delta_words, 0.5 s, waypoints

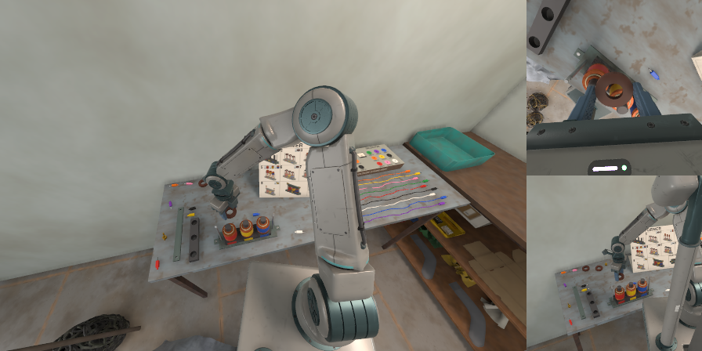R -138 634 365, 0 100 1, 53 -1 85, 55. Base. Head 6 49. Camera 810, 0 75 66, 100 0 0

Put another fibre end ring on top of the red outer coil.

R left 8 down 6 near 44 tipaway 0 close 8 E501500
